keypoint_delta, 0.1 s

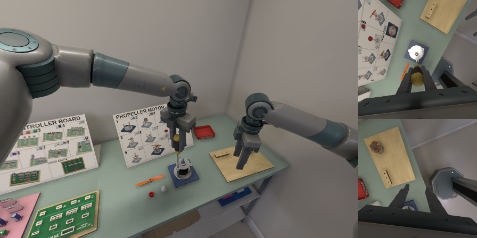R 249 479 385, 0 100 0, -15 0 -99, 56. L -5 431 418, 1 100 -1, 81 -1 -59, 29. Base. Camera 667, 0 57 82, 100 0 0

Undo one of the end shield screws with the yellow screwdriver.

R500500500 L501500499469500492529500509 B500500500
